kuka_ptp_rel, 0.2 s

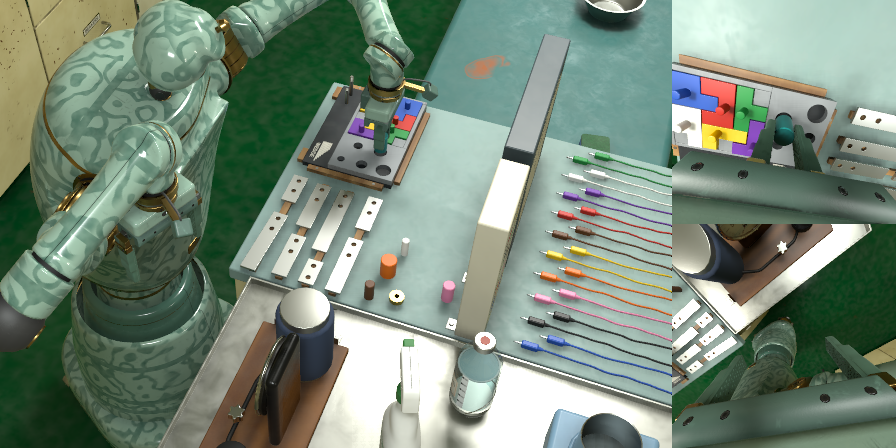R joints 170 67 -98 122 -110 162 -163, 296 -299 267, 0 0 -100, -37 -93 0, 110. L joints 134 58 -108 119 -108 107 -156, 462 261 62, 0 0 -100, 1 -100 0, 24. Torso joints 192. Base. Camera 830 -1051 1359, -22 62 -75, 93 35 2

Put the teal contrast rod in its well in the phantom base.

R: PTP_REL {A1 0.02, A2 0.04, A3 -0.07, A4 -0.01, A5 -0.06, A6 0.01, A7 -0.08}
L: PTP_REL {A1 -0.75, A2 0.19, A3 -0.04, A4 0.18, A5 -0.24, A6 -0.88, A7 0.44}
L: GRIP(0.2)
